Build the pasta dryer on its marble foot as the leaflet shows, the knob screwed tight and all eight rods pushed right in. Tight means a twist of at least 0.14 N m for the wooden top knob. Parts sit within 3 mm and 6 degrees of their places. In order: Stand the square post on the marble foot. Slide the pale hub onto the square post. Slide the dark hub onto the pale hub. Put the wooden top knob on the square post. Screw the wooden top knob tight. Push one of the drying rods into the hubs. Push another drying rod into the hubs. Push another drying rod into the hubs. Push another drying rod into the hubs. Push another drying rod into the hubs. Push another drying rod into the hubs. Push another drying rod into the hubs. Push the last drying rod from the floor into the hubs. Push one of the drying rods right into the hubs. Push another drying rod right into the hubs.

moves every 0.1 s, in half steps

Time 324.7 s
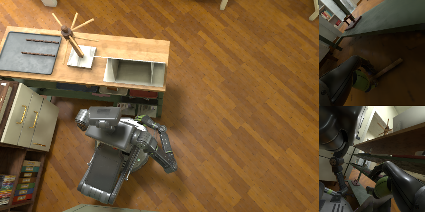C572 R464923351421557522457423547024t515527625i524567626m507566625r490540566l479539560e529902261 L346999397499600500576500435021t515471625i524435626m506435625r490460566l479461559e354927343

L499506497
hold
L499500502
hold
hold
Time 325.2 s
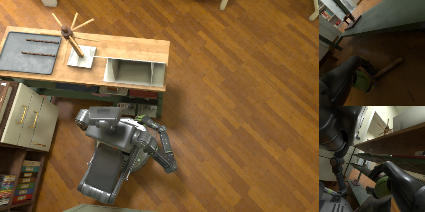C572 R464923351421557522457423547024t515527625i524567626m507566625r490540566l479539560e529902261 L346999397499600500576500435021t515471625i524435626m506435625r490460566l479461559e355927344

L500502500
L500504500
hold
hold
hold
L500504500
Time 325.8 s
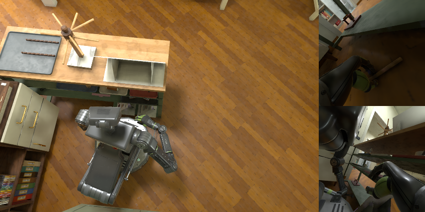C572 R464923351421557522457423547024t515527625i524567626m507566625r490540566l479539560e529902261 L346999397499600500576500435021t515472625i524435626m506435625r490460566l479461559e356927345

L500506500t500501500
hold
R499500502 Lt501500500i500499500
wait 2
L501504498500500500500t501495500i500505500m500505500
L501504498499500497500
Li500506500m500505500
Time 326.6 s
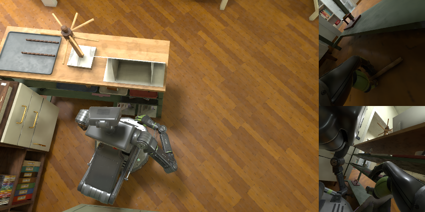C572 R464923351421557522457423547024t515527625i524567626m507566625r490540566l479539560e529902261 L346999398500600499576499435017t515470625i524437626m506438626r490460566l479461559e356927345

Lt500495500i500506500m500505500
L503504497t500496500i500506500m500505500
Lt500496500i499507499m500506500
Lt500500499i499508499m500501500
Lt500498499i499504499m500502499
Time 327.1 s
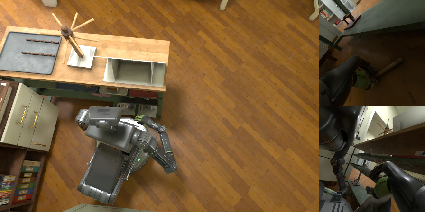C572 R464923351421557522457423547024t515527625i524567626m507566625r490540566l479539560e529902261 L345999398500600500576500435008t515467625i524443626m506443626r490460566l479461559e356927345

Lt501493498i499503499m500503498r500500498l500500499
Lr500500497l500500497
hold
Lr500500497l501500497
Ll501499498
Lr500499498l500499498
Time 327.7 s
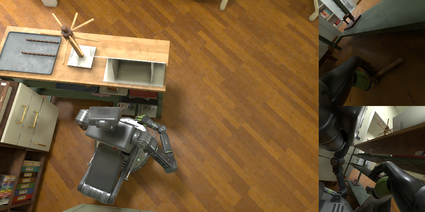C572 R464923351421557522457423547024t515527625i524567626m507566625r490540566l479539560e529902261 L345999398500600500576500435007t515466624i524443626m506443626r490460562l479460555e356927345

hold
L504502495
L504500495t500494499r500499499
L501494498
L498488499
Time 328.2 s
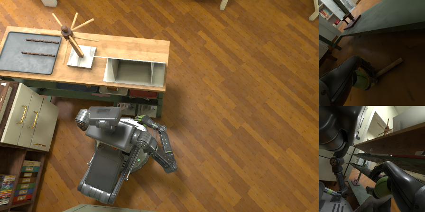C572 R464923351421557522457423547024t515527625i524567626m507566625r490540566l479539560e529902261 L346999397501600499576499435007t515466625i524443626m506443625r490459560l478460554e355927344

L498482499
L499478496
L497468490
L493462483501500503500
L488458468504500506500e458480456
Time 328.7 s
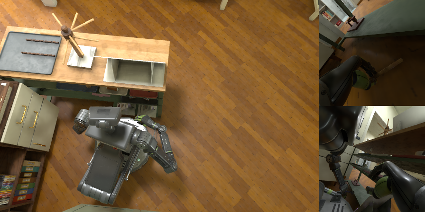C572 R464923351421557522457423547024t515527625i524567626m507566625r490540566l479539560e529902261 L345999394499600500576500435007t515466625i524443626m506443625r490459560l479460554e347924336

L480458455507500509500e459476449
L474458442511500512500
L469458438512500515500
L467456437514500515500
L468452442514500515500
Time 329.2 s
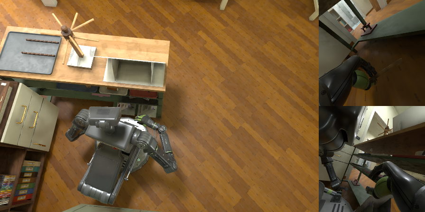C572 R464923351421557522457423547024t515527625i524567626m507566625r490540566l479539560e529902261 L336999379487599510575517436007t515466625i524443626m506443625r490459560l479460554e338917320

L470444453514500515500
L470434466514500515500e470460460
L469426474514500515500e465458466
L471422479511500517500
L473420482511500517500
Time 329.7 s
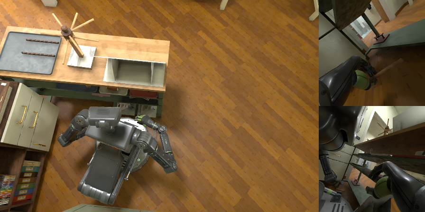C572 R464923351421557522457423547024t515527625i524567626m507566625r490540566l479539560e529902261 L328999371473594522572534439007t515466625i524443626m506443625r490459560l479460554e329906309

L470420483514500515500
L471420481514500515500
L471420481514500515500e476454477
L470422483514500515500e477454481
L472428484514500515500e481456481
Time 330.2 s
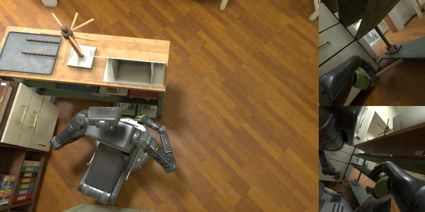C572 R464923351421557522457423547024t515527625i524567626m507566625r490540566l479539560e529902261 L319978366461586533566551445007t515466625i524443626m506443625r490459560l479460554e322893302

L479446486511500512500
L486464493506500508500
L492482497502500505500
hold
L500498500
hold
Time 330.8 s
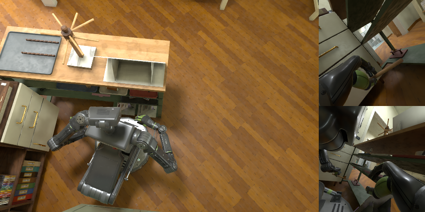C572 R464923351421557522457423547024t515527625i524567626m507566625r490540566l479539560e529902261 L317971365457582536563557447007t515466625i524443626m506443625r490459560l479460554e321887299

hold
R500496500 L500496500
R500490500e501490498 L500490500e500490500
R501484503e498482499 L500484500e499484502
R501478503e498476499 L502478501e500478500
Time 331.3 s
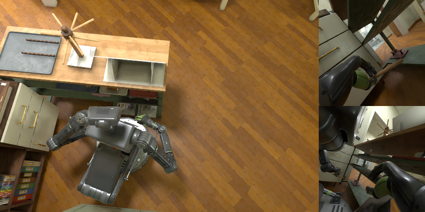C572 R464920351421557522457423547024t515527625i524567626m507566625r490540566l479539560e529900261 L317968365456582536563557447007t515466625i524443626m506443625r490459560l479460554e320885299

R500472500e499470497 L501472503e500472500
R500466500e499464497 L499466502e500466500
R499460502e501460498 L500458500e500460500
R501454503e503458499 L500454500e499456497
R502450501e505454498 L500448500e497452497
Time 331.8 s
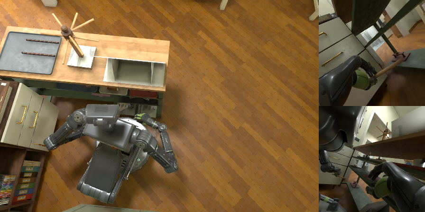C572 R464910351421557522457423547024t515527625i524567626m507566625r490540566l479539560e529890261 L317957365456582536563557447007t515466625i524443626m506443625r490459560l479460554e320876299

R500452500e503456497 L502452501e499454497
R499458502e499460497 L501458503e500460500
R501462503e496462499 L499462502e502462501
R502458501e499458497 L500458500e500458500
R500458500e501456498 L500456500e501458498
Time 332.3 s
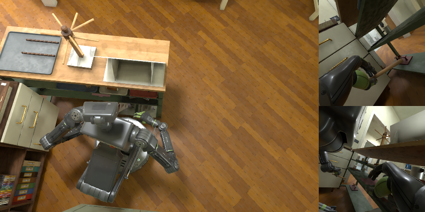C572 R464897351421557522457423547024t515527625i524567626m507566625r490540566l479539560e530879261 L317945365456582536563557447007t515466625i524443626m506443625r490459560l479460554e320864299

R499462502e499460497 L500460500e501460498
R501460503e498460499 L502460501e500460500
R501458503e501458498 L501458503e500458500
R500458500e501458498 L499458502e500460500
R500462500e499460497 L500462500e501462498
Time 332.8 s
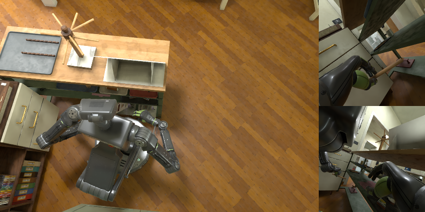C572 R464886351421557522457423547024t515527625i524567626m507566625r490540566l479539560e530867261 L317934365456582536563557447007t515466625i524443626m506443625r490459560l479460554e320852299

R499462502e499460497 L500462500e500462500
R499458502e499458497 L502458501e500458500
R501458503e499458497 L501458503e500458500
R502458501e501456498 L499456502e501456498
R502458501e499458497 L500456500e501458498
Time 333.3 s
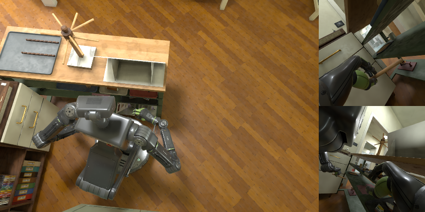C572 R464876351421557522457423547024t515527625i524567626m507566625r490540566l479539560e530856261 L317924365456582536563557447007t515466625i524443626m506443625r490459560l479460554e320841299

R500460500e499460497 L500460500e501460498
R499460502e499460497 L500460500e500460500
R499462502e498460499 L502460501e500460500
R501458503e501458498 L502458501e500458500
R502458501e501458498 L499458502e500460500
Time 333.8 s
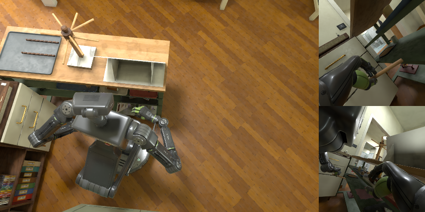C572 R464864351421557522457423547024t515527625i524567626m507566625r490540566l479539560e530845261 L317912365456582536563557447007t515466625i524443626m506443625r490459560l479460554e320830299

R502460501e499460497 L499460502e500460500
R499464502e499462497 L501462503e501462498
R499464502e498462499 L502462501e501462498
R501460503e499460497 L500460500e500460500
R502456501e499458497 L500458500e500458500
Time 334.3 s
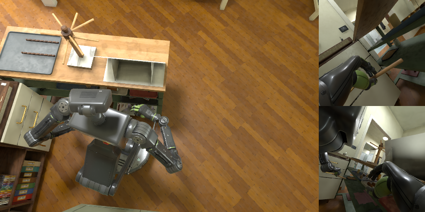C572 R464854351421557522457423547024t515527625i524567626m507566625r490540566l479539560e530834261 L317902365456582536563557447007t515466625i524443626m506443625r490459560l479460554e320819299

R500456500e501458498 L499456502e501458498
R499462502e501460498 L501460503e501462498
R501464503e498462499 L502462501e500462500
R501460503e499460497 L500460500e500460500
R500460500e499458497 L499460502e500460500
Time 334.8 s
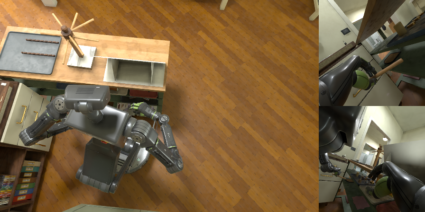C572 R464842351421557522457423547024t515527625i524567626m507566625r490540566l479539560e530823261 L317890365456582536563557447007t515466625i524443626m506443625r490459560l479460554e320808299

R500460500e499458497 L501460503e500460500
R501458503e501458498 L502458501e500458500
R501458503e500458500 L500458500e501458498
R501460503e499458497 L500458500e501458498
R500460500e499458497 L499458502e500458500
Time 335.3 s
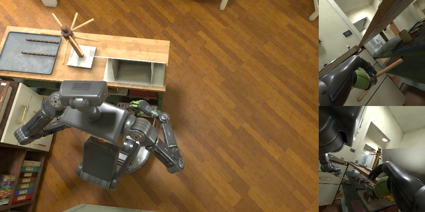C572 R464831351421557522457423547024t515527625i524567626m507566625r490540566l479539560e530812261 L317879365456582536563557447007t515466625i524443626m506443625r490459560l479460554e320797299

R500462500e499460497 L501460503e500460500
R501466503e496464499 L501466503e502466501
R501474503e494468498 L502474501e504472501
R499480502e496476499 L500480500e502478501
R500488500e499486497 L500486500
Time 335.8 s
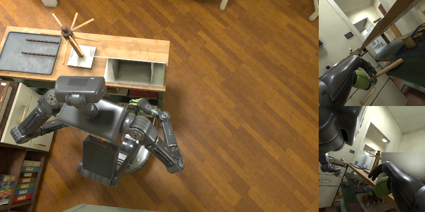C572 R464824351421557522457423547024t515527625i524567626m507566625r490540566l479539560e529803261 L317871365456582536563557447007t515466625i524443626m506443625r490459560l479460554e321788299

R502494501
hold
hold
hold
Le505498491
Le519502475
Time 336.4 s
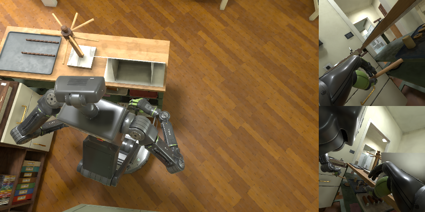C572 R464823351421557522457423547024t515527625i524567626m507566625r490540566l479539560e529802261 L317871365457582536563557447007t515466625i524443626m506443625r490459560l479460554e321788299

Le532506463
Le540508459
Le542506460
R500490506 L495492502e529500472
R502476513 L486484504e505488485
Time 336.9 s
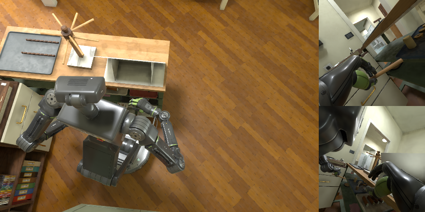C572 R464822352421557522457423547024t515527625i524567626m507566625r490540566l479539560e529802261 L316870365456582536563557447007t515466625i524443626m506443625r490459560l479460554e330789289

R505454523501500498500 L472470507e535488461
R506428532 L457454508e592496427
R508412537503500497500 L446440504e603500431
R509404541 L439432506e577500455
R508400543503502499500 L435430509e549498475
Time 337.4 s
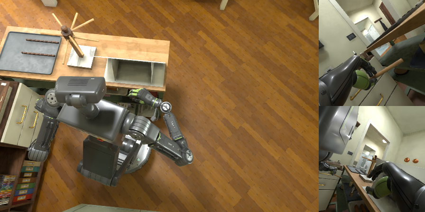C572 R466800361423559523455423546024t515527625i524567626m507566625r490540566l479539560e539798271 L302856367457582536563557447007t515466625i524443626m506443625r490459560l479460554e348788276

R505400544501502498500 L435432511502500501500e528496487
R505400546501502496500 L437430511e513496494
R505400546503500497500 L440428515503500503500e503498497
R497404544503500497500 L450426516e498500499
R487408542505502498500 L459424519504500506500e495500502
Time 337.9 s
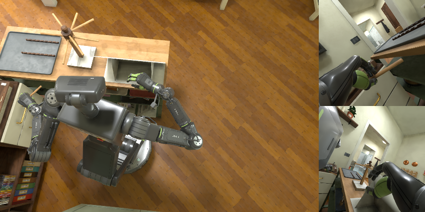C572 R466774372425562524452424544024t515527625i524567626m507566625r490540566l479539560e552788290 L286836371455581538562558448007t515466625i524443626m506443625r490459560l479460554e350787274

R477414541506502494500e518472591 L468426525504500506500e490500505
R464420542507502492500e512472604 L475430529505500504500e482500509
R459430538507502492500e506464602 L480440531503498503500e477500511
R467448528505502493500e507454570 L486462529e474500512
R476464519504500495500e516428540 L493478527e476502515
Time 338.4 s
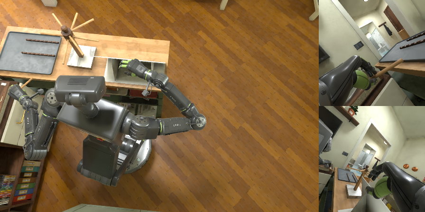C572 R457756381430566528447426541024t515527625i524567626m507566625r490540566l479539560e556778315 L280821379453579540560562449007t515466625i524443626m506443625r490459560l479460554e344786276

R479470516503500497500e522402523 L496486524499500497500e476502515
R484472515503502497500e518394515 L498488525e473498516
R483472517504502495500e510398514 L497486527497498497500e471496517
R482470521504502495500e500400517 L497488531496498494500e469500523
R476468525504502495500e492396523 L498490542494498492500e461508533
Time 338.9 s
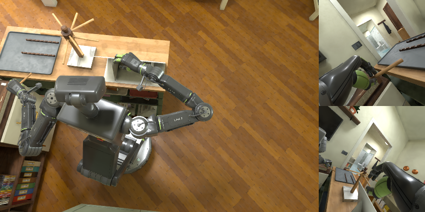C572 R452748386433567531444427539024t515527625i524567626m507566625r490540566l479539560e559751321 L279818386456582537564558448007t515466625i524443626m506443625r490459560l479460554e337786281

R471466528505502493500e482398526 L497494550493498491500e457514542
R470466530505502491500e475404527 L498494554493498491500e457518548
R463470538508502490500e463402533 L496492566491498488500e455528567
R452478553508502490500e447398547 L496494583489498483500e450542593
R444486563508502488500e434404555 L496492596485498482500e453548615
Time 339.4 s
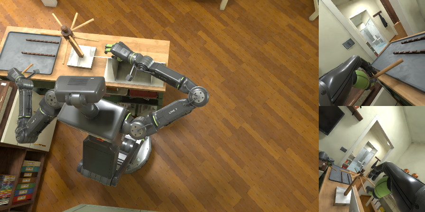C572 R441740398440571536439430536024t515527625i524567626m507566625r490540566l479539560e550724331 L279818405466590528571544445007t515466625i524443626m506443625r490459560l479460554e324793299

R444494569508502488500e427420557 L494492600485496482500e450528622
R444498569508502488500 L495492598488496481500
R444498567508502488500 L498490595488498481500
R446498563510502489500 L498490589487498483500
R446498563510502489500 L498492584486496485500
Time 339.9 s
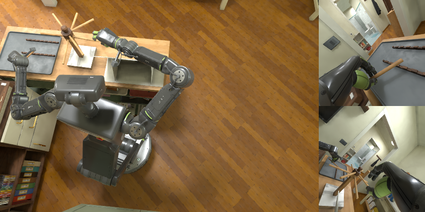C572 R425740417449575543431435532024t515527625i524567626m507566625r490540566l479539560e530709347 L278817431482597514579523443007t515466625i524443626m506443625r490459560l479460554e312792331

R443498565508502488500 L498498578488496485500e471456594
R443498565508502488500 L498500571490498486500e479454584
R444498563510502489500 L497502567492498487500e486454576
R442498562510502489500e412492539 L498502565494498487500
R444498561508502488500e413496535 L498504559493498489500
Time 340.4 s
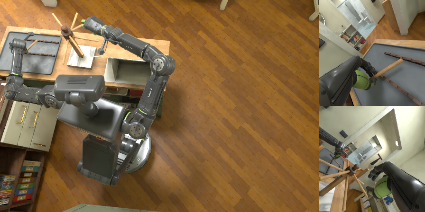C572 R410740436459577549424441528024t515527625i524567626m507566625r490540566l479539560e510706360 L277819450494600504582507443007t515466625i524443626m506443625r490459560l479460554e306779355

R445496559510502489500e415508536 L500502553493498489500
R455498543507502492500e436516530 L500500542494500492500
R474496527506502496500e457514519 L499498527498500495500
R489496513 L500494511
hold
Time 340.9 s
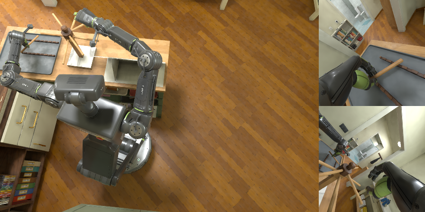C572 R401740446464577553421444527024t515527625i524567626m507566625r490540566l479539560e496709367 L277819459500600500583500444007t515466625i524443626m506443625r490459560l479460554e307766368

R500496494500500500500
R501498496
hold
hold
hold
hold
